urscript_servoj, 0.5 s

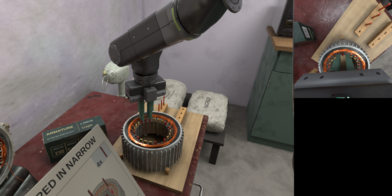R joints -8 36 84 0 60 21, 564 8 111, 0 0 -100, -23 -97 0, 15. Torso joints 361. Camera 143 311 495, 69 -50 -52, -59 -81 -1
servoj([-0.1462, 0.6279, 1.4684, -0.0002, 1.0439, 0.3738])
rq_move(219)
set_torso([0.361])

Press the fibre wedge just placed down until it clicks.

servoj([-0.1498, 0.6265, 1.4806, -0.0001, 1.0332, 0.3772])
rq_move(255)
